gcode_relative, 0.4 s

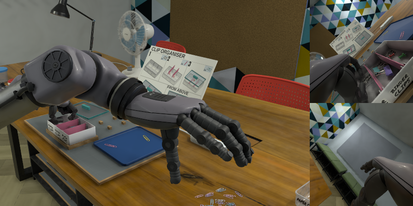R 691 -244 336, 47 -31 -82, 79 -27 55, 96, tips 15 -12 123, 26 105 124, 5 106 125, -16 106 122, -40 102 103. L 223 499 53, 14 22 -97, -81 -54 -24, 8, tips 15 -30 109, 22 -61 110, 5 -44 68, -12 -41 60, -27 -39 54. Base. Camera 636 -648 589, -5 93 -37, 100 5 0

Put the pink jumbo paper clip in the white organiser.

T2 G91 G1 X31.9 Y-20.9 Z32.4 A-1.6 B0.7 C8.2 S9.8
T2 M100 (middle) 0.0 0.5 3.5
T2 M100 (ring) 0.1 0.8 3.3
T2 M100 (little) 0.2 0.8 2.9
